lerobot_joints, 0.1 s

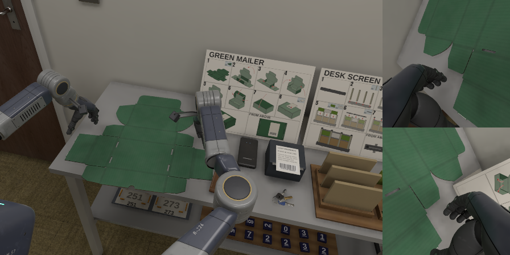R joints 27 97 -88 39 87 -70 -8, 698 -281 814, -14 -22 -96, 94 29 -21, 62, tips 15 8 125, 21 85 125, 4 86 125, -12 86 122, -27 85 110. L joints 17 95 -80 42 80 -74 -8, 692 152 816, -9 25 -96, -85 49 21, 93, tips 15 7 125, 21 -101 125, 4 -101 125, -12 -102 122, -28 -101 104. Torso joints 351. Base. Camera -58 -279 1568, 73 4 -68, 12 -99 6
{"right_j1.pos": 27.4, "right_j2.pos": 97.3, "right_j3.pos": -88.5, "right_j4.pos": 39.5, "right_j5.pos": 87.2, "right_j6.pos": -70.5, "right_j7.pos": -8.1, "right_grip.pos": 65, "right_thumb_x.pos": 15.1, "right_thumb_y.pos": 8.0, "right_thumb_z.pos": 124.6, "right_index_x.pos": 20.9, "right_index_y.pos": 85.2, "right_index_z.pos": 125.3, "right_middle_x.pos": 4.2, "right_middle_y.pos": 85.7, "right_middle_z.pos": 125.3, "right_ring_x.pos": -12.3, "right_ring_y.pos": 86.2, "right_ring_z.pos": 121.6, "right_little_x.pos": -26.7, "right_little_y.pos": 84.9, "right_little_z.pos": 110.4, "left_j1.pos": 16.6, "left_j2.pos": 94.5, "left_j3.pos": -80.2, "left_j4.pos": 42.2, "left_j5.pos": 79.7, "left_j6.pos": -74.0, "left_j7.pos": -8.4, "left_grip.pos": 97, "left_thumb_x.pos": 15.3, "left_thumb_y.pos": 7.2, "left_thumb_z.pos": 124.5, "left_index_x.pos": 20.8, "left_index_y.pos": -101.2, "left_index_z.pos": 125.3, "left_middle_x.pos": 4.0, "left_middle_y.pos": -101.3, "left_middle_z.pos": 125.2, "left_ring_x.pos": -12.4, "left_ring_y.pos": -102.0, "left_ring_z.pos": 121.6, "left_little_x.pos": -28.1, "left_little_y.pos": -101.0, "left_little_z.pos": 104.1, "t1.pos": 350.7, "forward.pos": 0.0, "left.pos": 0.0, "turn_left.pos": 0.0}

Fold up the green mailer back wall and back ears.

{"right_j1.pos": 27.5, "right_j2.pos": 97.6, "right_j3.pos": -88.0, "right_j4.pos": 39.8, "right_j5.pos": 87.0, "right_j6.pos": -70.9, "right_j7.pos": -8.0, "right_grip.pos": 65, "right_thumb_x.pos": 15.3, "right_thumb_y.pos": 7.8, "right_thumb_z.pos": 124.6, "right_index_x.pos": 20.9, "right_index_y.pos": 85.1, "right_index_z.pos": 125.3, "right_middle_x.pos": 4.1, "right_middle_y.pos": 85.6, "right_middle_z.pos": 125.2, "right_ring_x.pos": -12.3, "right_ring_y.pos": 86.0, "right_ring_z.pos": 121.6, "right_little_x.pos": -27.3, "right_little_y.pos": 87.8, "right_little_z.pos": 109.3, "left_j1.pos": 16.5, "left_j2.pos": 94.9, "left_j3.pos": -80.1, "left_j4.pos": 41.9, "left_j5.pos": 79.9, "left_j6.pos": -74.3, "left_j7.pos": -8.5, "left_grip.pos": 97, "left_thumb_x.pos": 15.3, "left_thumb_y.pos": 7.3, "left_thumb_z.pos": 124.7, "left_index_x.pos": 20.8, "left_index_y.pos": -101.4, "left_index_z.pos": 125.3, "left_middle_x.pos": 4.0, "left_middle_y.pos": -100.6, "left_middle_z.pos": 125.2, "left_ring_x.pos": -12.4, "left_ring_y.pos": -102.4, "left_ring_z.pos": 121.6, "left_little_x.pos": -28.1, "left_little_y.pos": -101.0, "left_little_z.pos": 104.1, "t1.pos": 341.4, "forward.pos": 0.0, "left.pos": 0.0, "turn_left.pos": 0.0}
